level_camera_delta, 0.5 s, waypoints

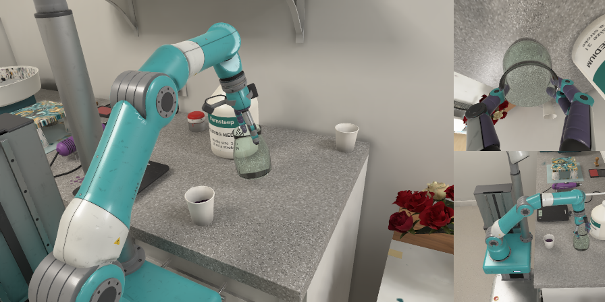R 34 372 776, 25 97 5, -20 1 98, 60, tips 0 -38 122, 10 38 123, -10 33 123. Camera 515, -3 47 88, 100 7 0

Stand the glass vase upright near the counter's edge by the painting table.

R475499305502500510485t500523496i500480498m500485497
